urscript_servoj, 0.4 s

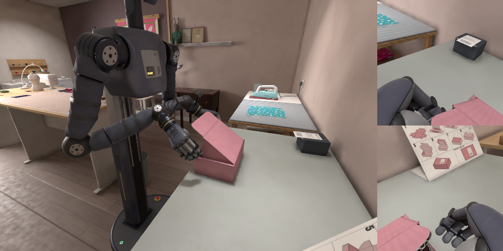R joints -12 23 -47 133 -44 -82 120, 382 -108 976, 59 37 -72, 55 -84 1, 46, tips 15 15 125, 21 78 124, 4 74 125, -12 75 122, -28 75 110. L joints -16 18 -38 131 -42 -76 116, 405 130 974, 61 -36 -70, -51 -86 0, 1, tips 16 -35 125, 21 -53 127, 5 -49 124, -13 -52 121, -28 -49 109. Torso joints 835. Base. Camera 602 -665 1316, -39 84 -37, 91 42 -1
servoj([-0.2172, 0.3938, -0.8187, 2.3178, -0.7676, -1.4342, 2.0901]) # right
rq_move(132) # right
set_thumb([0.015, 0.015, 0.125]) # right
set_index([0.021, 0.078, 0.124]) # right
set_middle([0.004, 0.074, 0.125]) # right
set_ring([-0.012, 0.075, 0.122]) # right
set_little([-0.028, 0.075, 0.110]) # right
servoj([-0.2728, 0.3163, -0.6568, 2.2872, -0.7401, -1.3265, 2.0284]) # left
rq_move(253) # left
set_thumb([0.016, -0.035, 0.125]) # left
set_index([0.021, -0.053, 0.127]) # left
set_middle([0.005, -0.049, 0.124]) # left
set_ring([-0.013, -0.052, 0.121]) # left
set_little([-0.028, -0.049, 0.109]) # left
set_torso([0.835])
set_base([0.000, 0.000, 0.0000])

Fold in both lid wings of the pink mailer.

servoj([-0.1610, 0.6956, -0.6930, 2.4200, -0.4357, -1.3629, 1.9285]) # right
rq_move(0) # right
set_thumb([0.015, -0.012, 0.123]) # right
set_index([0.021, 0.106, 0.124]) # right
set_middle([0.004, 0.106, 0.125]) # right
set_ring([-0.012, 0.103, 0.122]) # right
set_little([-0.027, 0.102, 0.103]) # right
servoj([-0.2702, 0.3205, -0.6544, 2.2817, -0.7260, -1.3235, 2.0236]) # left
rq_move(254) # left
set_thumb([0.016, -0.047, 0.121]) # left
set_index([0.020, -0.042, 0.123]) # left
set_middle([0.004, -0.048, 0.124]) # left
set_base([0.000, 0.000, -0.0002])
